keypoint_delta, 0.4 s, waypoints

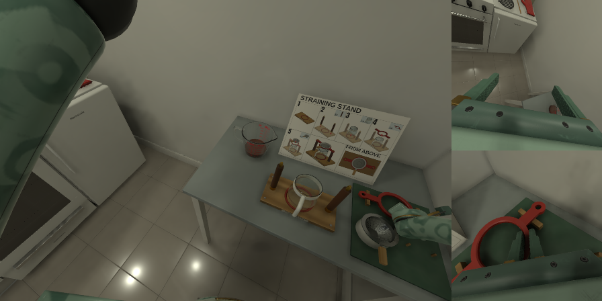R 681 655 270, 69 63 34, 45 0 -89, 12. L -427 112 230, -21 67 71, 73 -37 57, 110. Base. Head 6 47. Camera 685, 0 73 68, 100 0 0

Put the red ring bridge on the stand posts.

R499485499503501492493501513 L499500500501500499501500500 B500500500
